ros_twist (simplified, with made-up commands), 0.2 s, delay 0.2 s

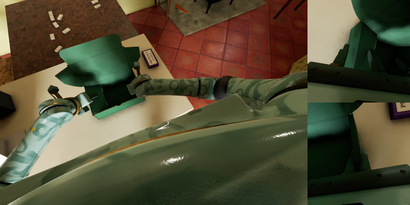R 457 -76 32, 57 1 -82, 8 -100 4, 9. L 443 158 76, 55 -25 -80, 5 -94 33, 49. Base. Camera 99 -22 628, 36 -14 -92, -38 -93 0

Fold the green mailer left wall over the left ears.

right_twist: {linear: {x: 0.000, y: 0.000, z: 0.000}, angular: {x: 0.00, y: 0.00, z: 0.00}}
right_gripper: {position: 0.000}
left_twist: {linear: {x: -0.002, y: 0.004, z: -0.083}, angular: {x: 0.70, y: -0.01, z: 0.03}}
left_gripper: {position: 0.048}
cmd_vel: {linear: {x: 0.000, y: 0.000}, angular: {z: 0.00}}
